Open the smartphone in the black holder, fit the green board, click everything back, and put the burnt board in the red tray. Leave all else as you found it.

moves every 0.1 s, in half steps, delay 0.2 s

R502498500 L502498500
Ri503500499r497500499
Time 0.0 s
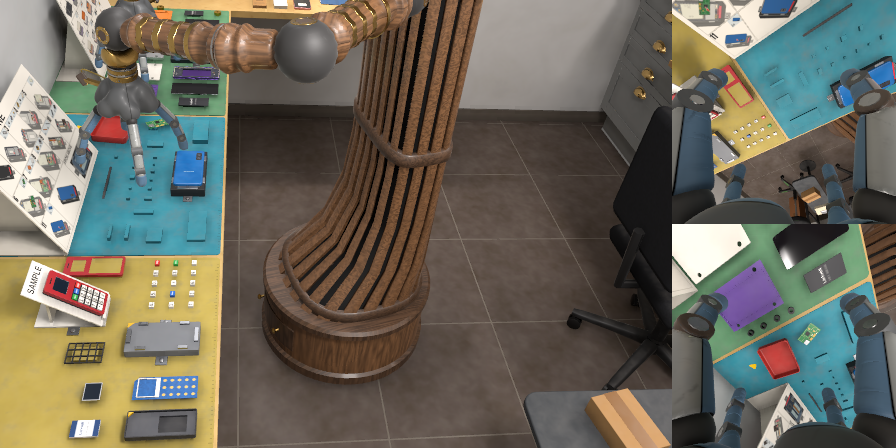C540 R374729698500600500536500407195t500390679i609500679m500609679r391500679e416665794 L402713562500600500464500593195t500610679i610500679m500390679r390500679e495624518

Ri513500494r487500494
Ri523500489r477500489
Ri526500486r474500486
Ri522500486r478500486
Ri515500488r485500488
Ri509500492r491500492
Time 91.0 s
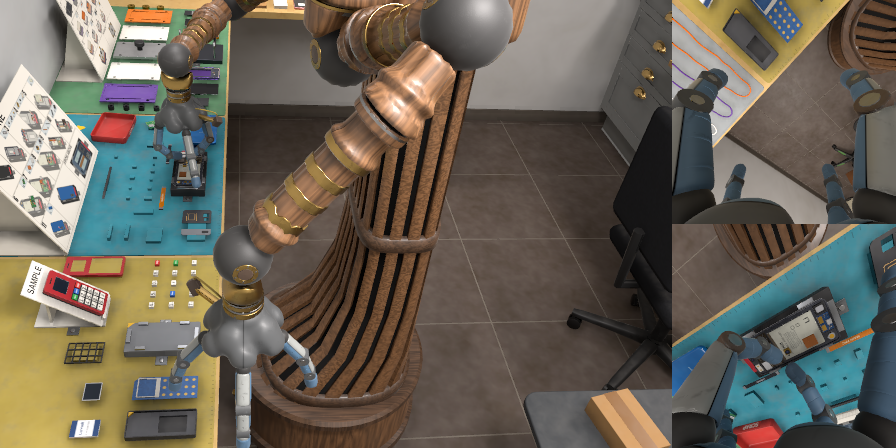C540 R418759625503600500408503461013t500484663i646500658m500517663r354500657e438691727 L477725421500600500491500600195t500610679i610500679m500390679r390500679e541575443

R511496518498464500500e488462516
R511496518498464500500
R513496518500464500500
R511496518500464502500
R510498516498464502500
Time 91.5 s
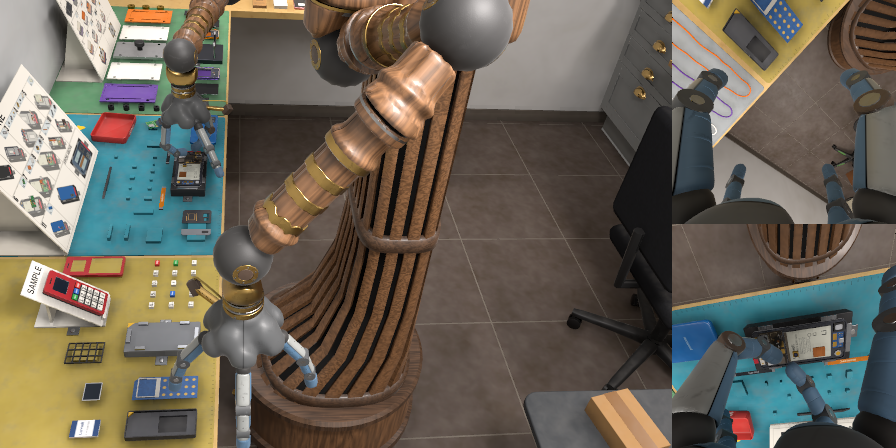C540 R420758629502600501427502431013t500484663i646500657m500517663r354500657e435681731 L477725421500600500491500600195t500610679i610500679m500390679r390500679e541575443

R510498516498464500500
R508498516500464500500
R508500514500464500500
R508500512500464500500
R508498510498464500500
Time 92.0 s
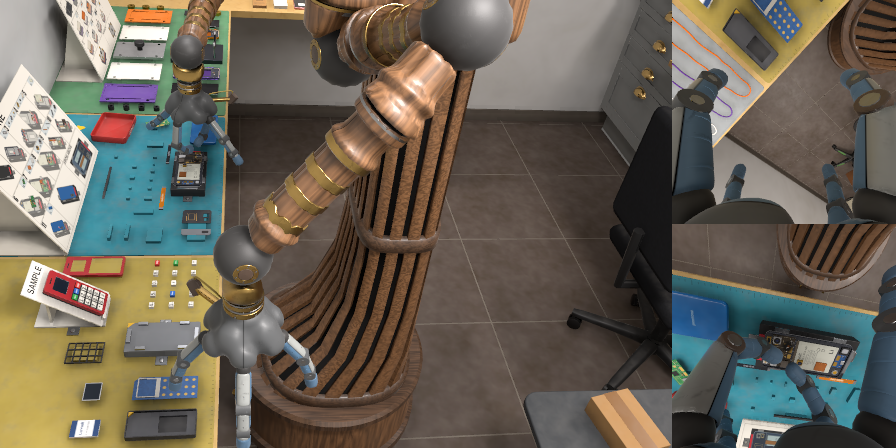C540 R422758633500600501456501410013t500484663i646500657m500517663r354500657e433672735 L477725421500600500491500600195t500610679i610500679m500390679r390500679e541575443

R506498512498464500500
R506500510500464500500
R506500508500464500500
R504500508498468500500
R504498506498474500500
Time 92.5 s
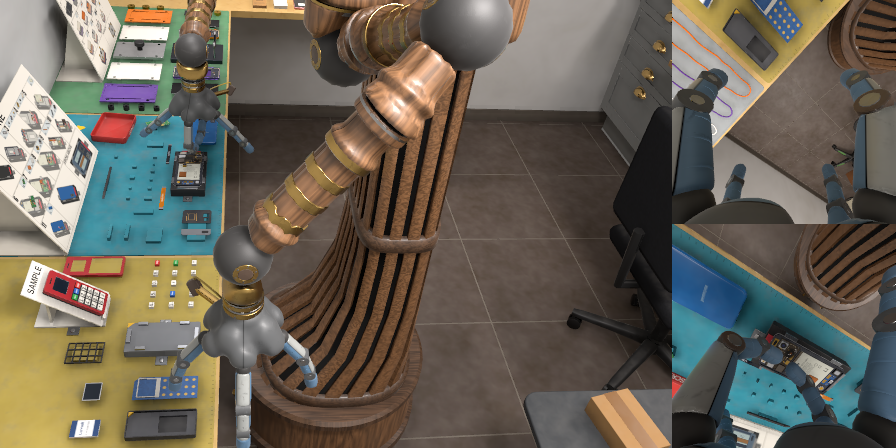C540 R424758635500600501490501401013t500484663i646500657m500517663r354500657e430664736 L477725421500600500491500600195t500610679i610500679m500390679r390500679e541575443

R504498504500484500500
hold
hold
hold
hold
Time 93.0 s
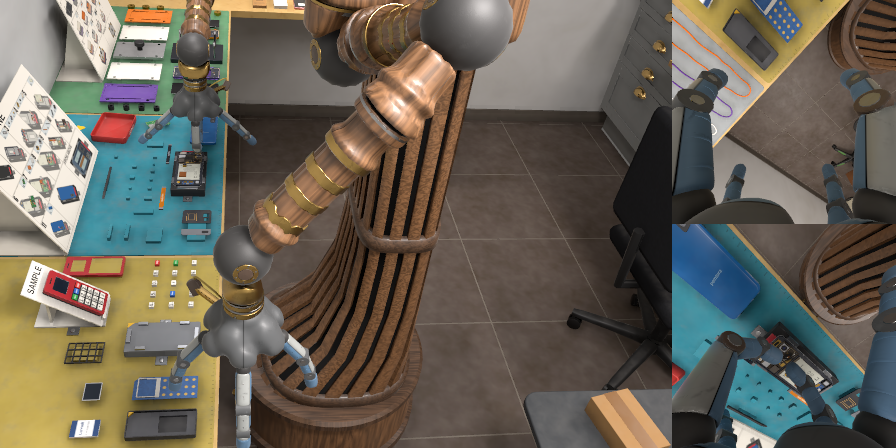C540 R425758636500600500510500401013t500484663i646500657m500517663r354500657e428659736 L477725421500600500491500600195t500610679i610500679m500390679r390500679e541575443

hold
R502510502
R502522502e498506496
R502530504
R502532504
R502526502
R502518502
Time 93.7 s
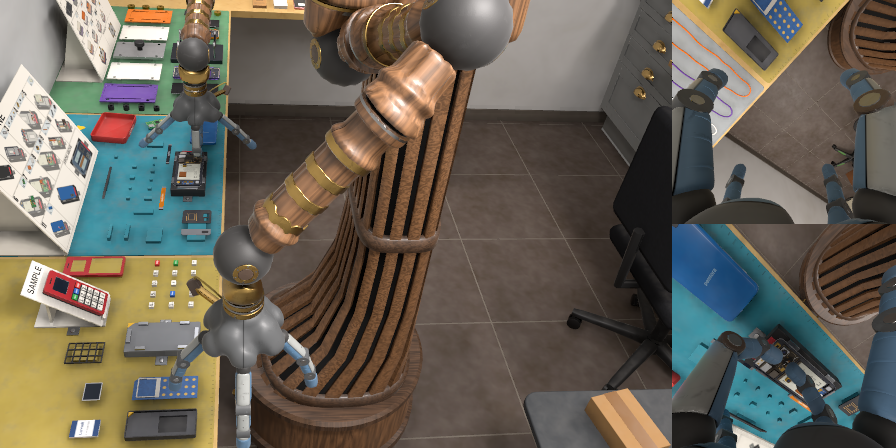C540 R425762636500600500510500400013t500484663i646500657m500517663r354500657e428661736 L477725421500600500491500600195t500610679i610500679m500390679r390500679e541575443

hold
hold
hold
Rt500503500m500497500
Rt500505500m500494500
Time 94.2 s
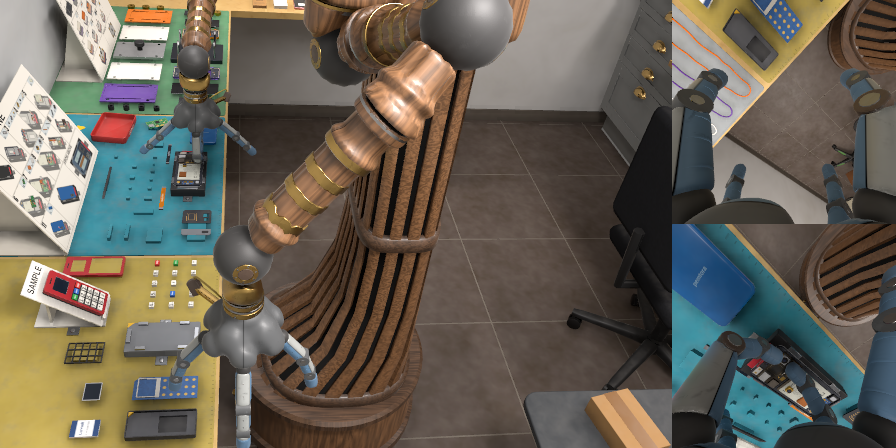C540 R425766636500600500510500400013t500484663i646500657m500517663r354500657e429663735 L477725421500600500491500600195t500610679i610500679m500390679r390500679e541575443

Rt500505500
Rt500505499m500494499
Rt500501499m500497498
Rt500503497i496500503m500494495r502500502
Rt500505495i493500506m500492493r507500506
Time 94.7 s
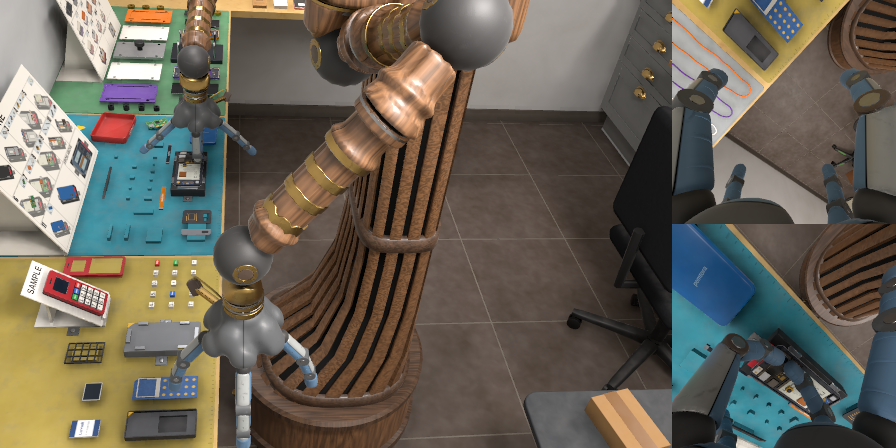C540 R425766636500600500510500400006t500488664i646500657m500513665r354500657e429663735 L477725421500600500491500600195t500610679i610500679m500390679r390500679e541575443

Rt500505496i492500506m500493494r510500508
Ri492500506m500492494r509500507
Ri492500506r508500506
R502498502500502500500i492500505r508500506
R502498502500508500500i492500505r508500505
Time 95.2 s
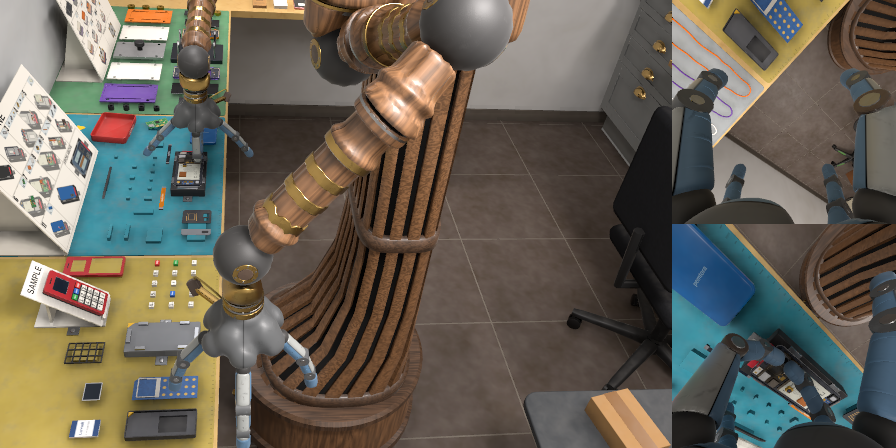C540 R425766636500600500510500400006t500488663i637500665m500513664r364500665e429663735 L477725421500600500491500600195t500610679i610500679m500390679r390500679e541575443

R500498502498512500500i492500505r508500505
R500498502498512500500i492500505
R502498502500510500500i492500505r507500504
R502500502500506500500i491500504
Ri492500504
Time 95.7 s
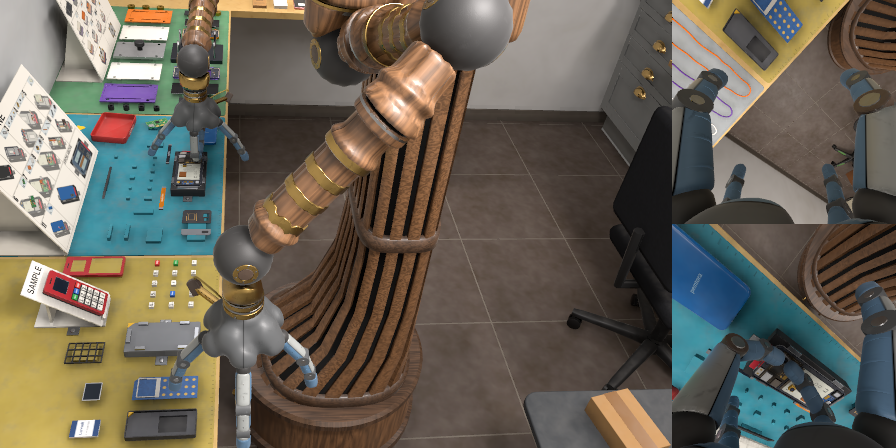C540 R425766636500600500502500400006t500488663i626500672m500513664r374500672e431665736 L477725421500600500491500600195t500610679i610500679m500390679r390500679e541575443

Rr503500501
hold
R502498502500498500500r503500501
R502494502500488500500m500493495r504500501
R502490502500480500500
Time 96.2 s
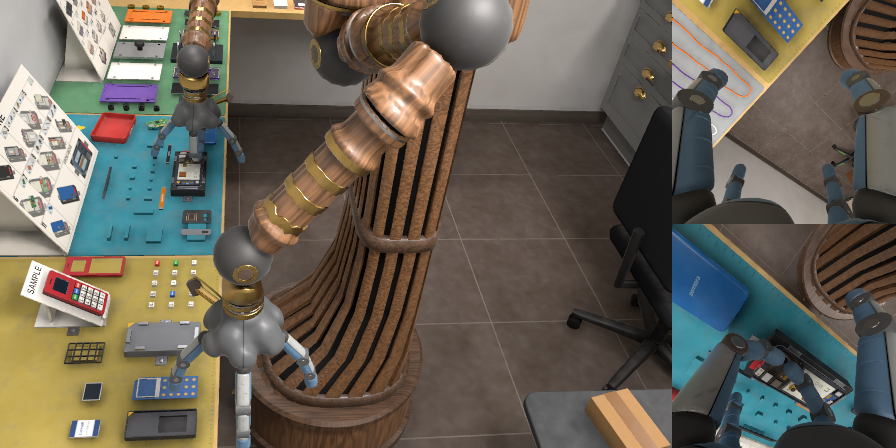C540 R425766636500600500500500400006t500488663i616500677m500513664r381500676e431665736 L477725421500600500491500600195t500610679i610500679m500390679r390500679e541575443

R502484502500486500500
R502478502
R502472502
R500472502
R500482502
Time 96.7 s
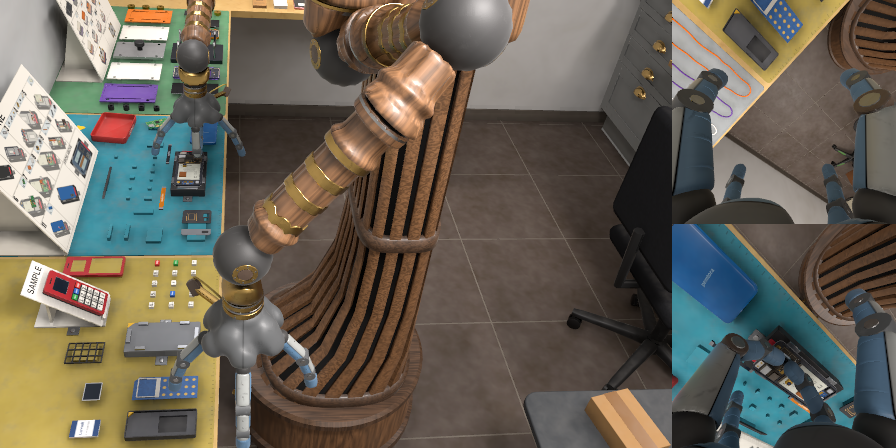C540 R425762636500600500510500400006t500488663i616500677m500513664r385500677e429661736 L477725421500600500491500600195t500610679i610500679m500390679r390500679e541575443

R502494502
hold
hold
R502500490
R501500474
R501500458
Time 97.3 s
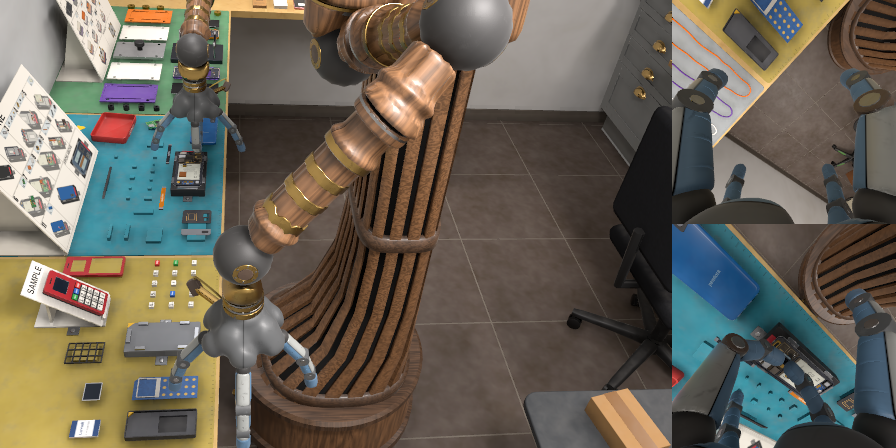C540 R425758636500600500509500400006t500488663i616500677m500513664r385500677e429659737 L477725421500600500491500600195t500610679i610500679m500390679r390500679e541575443

R502500448
R502502440
R502506440
R503512452
R503518470
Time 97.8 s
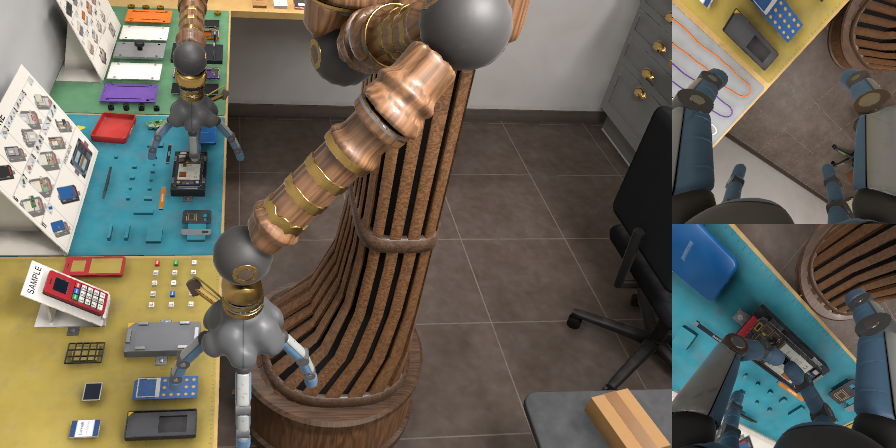C540 R425759624501600500509500400006t500488663i616500677m500513664r385500677e420665726 L477725421500600500491500600195t500610679i610500679m500390679r390500679e541575443

R502520488
R502520498
R502514502
R502510502
hold
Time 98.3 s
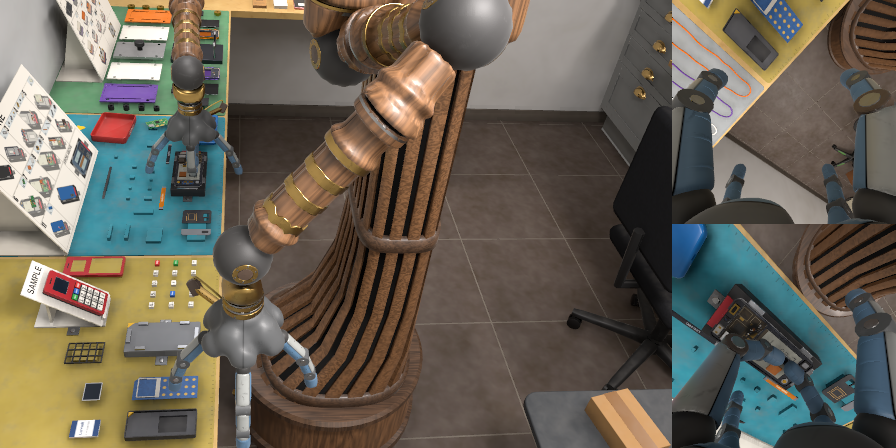C540 R425763616501600500509500400006t500488663i616500677m500513664r384500677e417671718 L477725421500600500491500600195t500610679i610500679m500390679r390500679e541575443

R502502502
hold
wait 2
Rt500503498m500497498
Rt500499500m500499500
Rm500501500
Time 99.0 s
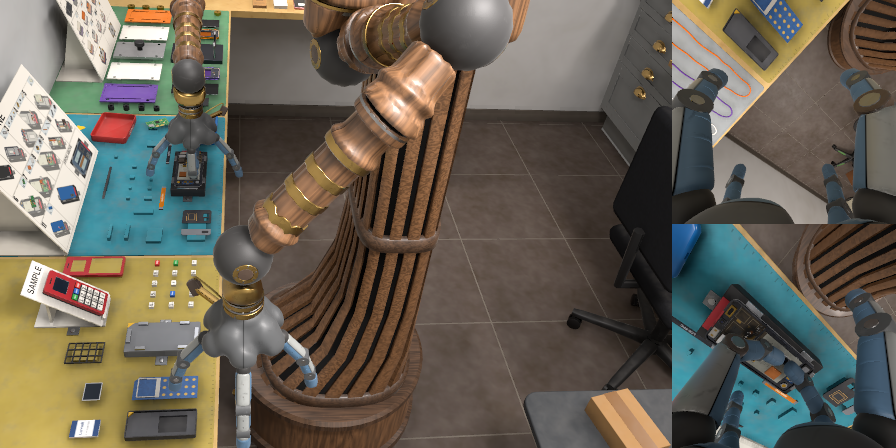C540 R425765616501600500509500400006t500488663i616500677m500513664r385500677e417672718 L477725421500600500491500600195t500610679i610500679m500390679r390500679e541575443

Rt500498500m500502500
Rt500497500i504500498m500504500r496500498
Rt500497500i516500491r483500491
Ri520500489m500502499r479500489
Ri520500488r483500490
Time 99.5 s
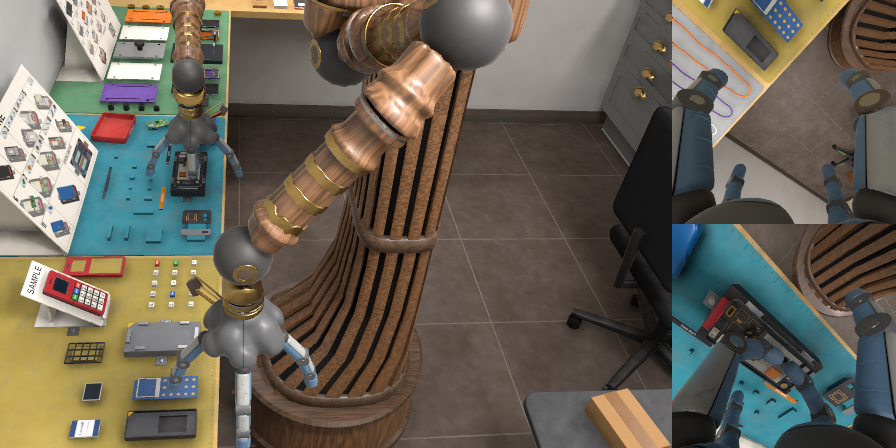C540 R425765616500600500509500400010t500486664i616500677m500515664r384500676e417672718 L477725421500600500491500600195t500610679i610500679m500390679r390500679e541575443

Rt500500499i515500490r486500490
Ri510500492r490500492
R500498502i506500495
R500494502i504500496r496500496
R502488502
